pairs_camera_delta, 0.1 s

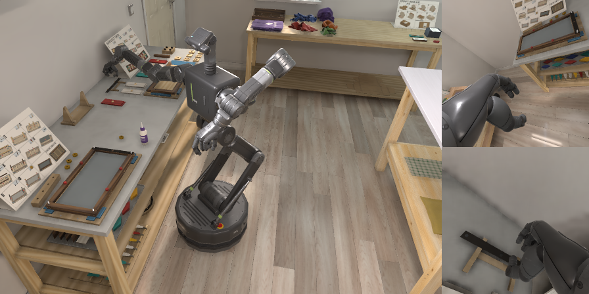R -770 -496 2310, -1 79 62, -98 -13 15, 16, tips 17 25 107, 17 69 108, 6 43 74, -10 40 66, -22 39 59. L -62 11 1358, -1 78 62, 93 -22 30, 46, tips 15 -16 124, 24 -77 125, 6 -77 125, -10 -40 66, -22 -39 60. Base. Camera 1119, 1 -79 -62

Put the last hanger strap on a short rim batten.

R: position x=+0 y=+2 z=+2 grip=-1 thumb thumb_x=+0 thumb_y=+0 thumb_z=+0 index index_x=+0 index_y=+0 index_z=+0 middle middle_x=+0 middle_y=+0 middle_z=+0 ring ring_x=+0 ring_y=+0 ring_z=+0 little little_x=+0 little_y=+0 little_z=-1 | L: position x=+0 y=+0 z=+0 rotation rx=+0.1 ry=+0.0 rz=+0.0 grip=+1 thumb thumb_x=+0 thumb_y=+0 thumb_z=+0 index index_x=+0 index_y=+1 index_z=+0 middle middle_x=+0 middle_y=+0 middle_z=+0 ring ring_x=+0 ring_y=+0 ring_z=+0 little little_x=+0 little_y=+0 little_z=-1
